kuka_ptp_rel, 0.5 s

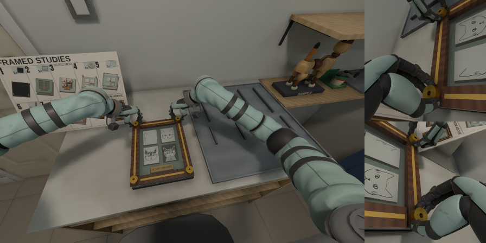R joints 53 38 -35 96 87 -86 20, 537 -90 57, -1 0 -100, 58 81 -1, 17, tips 12 25 104, 20 53 105, 6 55 106. L joints 72 52 -66 98 88 -59 27, 539 91 57, 0 2 -100, -63 77 2, 16, tips 14 -26 104, 20 -54 106, 5 -55 105. Torso joints 241. Base. Head -12 42. Camera 142 -16 512, 63 -15 -76, -20 -98 3

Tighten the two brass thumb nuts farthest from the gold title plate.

R: PTP_REL {A1 1.03, A2 -9.46, A3 -5.00, A4 6.51, A5 -21.25, A6 -35.34, A7 78.88}
R: GRIP(1.6)
L: PTP_REL {A1 3.65, A2 -13.99, A3 5.99, A4 -31.37, A5 47.29, A6 -36.72, A7 -68.38}
L: GRIP(1.6)
